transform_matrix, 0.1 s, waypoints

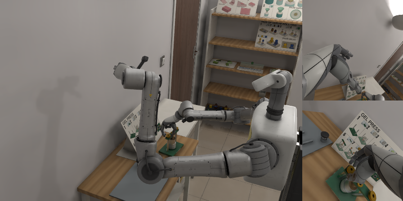R 645 -402 154, -1 -2 -100, 98 19 -1, 33, tips 14 26 134, 26 75 135, 7 74 135, -11 44 64. L 652 108 767, -4 -89 -45, -98 13 -16, 104, tips 9 10 133, 25 -112 135, 7 -113 135, -11 -113 131. Base. Camera 102 1242 1252, 34 -83 -44, -92 -39 3
right matrix: -0.194 0.981 -0.010 0.645 0.981 0.194 -0.018 -0.402 -0.016 -0.014 -1.000 0.154; gripper: 0.033; thumb: 0.014 0.026 0.134; index: 0.026 0.075 0.135; middle: 0.007 0.074 0.135; ring: -0.011 0.044 0.064
left matrix: -0.195 -0.980 -0.044 0.652 -0.434 0.126 -0.892 0.108 0.879 -0.155 -0.450 0.767; gripper: 0.104; thumb: 0.009 0.010 0.133; index: 0.025 -0.112 0.135; middle: 0.007 -0.113 0.135; ring: -0.011 -0.113 0.131
base: 0.000 0.000 0.000

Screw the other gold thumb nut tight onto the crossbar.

right matrix: -0.639 0.769 -0.008 0.646 0.769 0.639 -0.001 -0.404 0.004 -0.007 -1.000 0.155; thumb: 0.015 0.026 0.134; index: 0.026 0.075 0.136; ring: -0.011 0.043 0.070
left matrix: -0.196 -0.980 -0.044 0.651 -0.434 0.127 -0.892 0.109 0.879 -0.156 -0.450 0.767
